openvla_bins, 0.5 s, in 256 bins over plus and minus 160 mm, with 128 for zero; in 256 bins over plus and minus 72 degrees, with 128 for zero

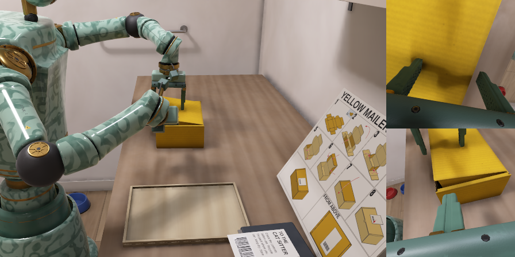R -91 -21 1109, 6 14 99, 100 -2 -5, 0. L -86 -79 1272, -4 91 41, -100 -3 -4, 86. Base. Camera 542, 1 -92 -40

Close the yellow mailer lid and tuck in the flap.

133 135 65 79 147 114 26 127 139 132 128 127 130 199 128 128 128
